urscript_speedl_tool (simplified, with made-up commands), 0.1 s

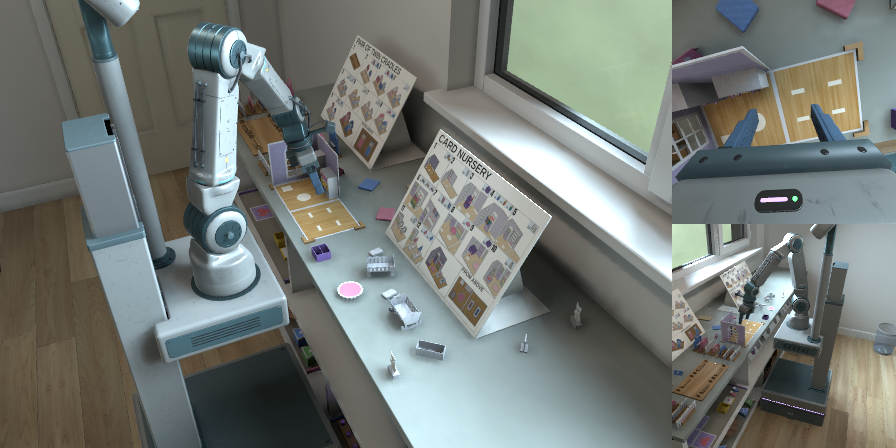R -101 909 1507, 24 97 6, 23 0 -97, 70. Base. Camera 1710, -3 57 82, 100 5 0

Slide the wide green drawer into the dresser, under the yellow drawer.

speedl(in_tool([0.056, 0.202, 0.015, -0.17, -0.01, 0.73]), a=5)
rq_move(93)
set_base([0.000, 0.000, 0.00])
